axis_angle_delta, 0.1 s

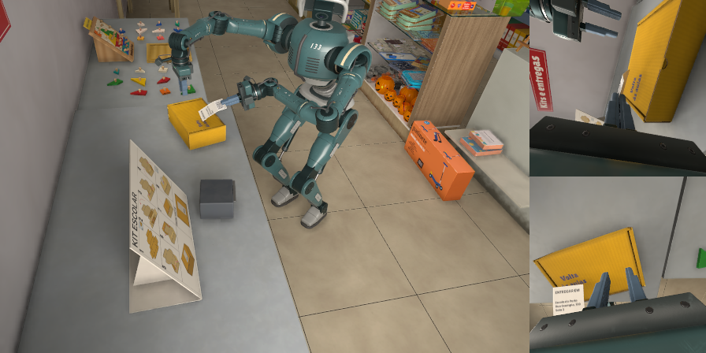R 605 -219 160, -2 0 -100, -30 -96 0, 28. L 524 -49 152, 90 -37 -23, -22 8 -97, 0. Base. Camera 1393 1048 972, -55 -52 -65, -73 68 7

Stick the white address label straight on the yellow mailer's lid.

right position: 1.6 2.6 -1.1; rotation: 0.05 -0.16 0.99 3.0
left position: 0.7 -4.9 -0.2; rotation: 0.12 0.04 0.99 4.0
base: 0.0 0.0 0.0
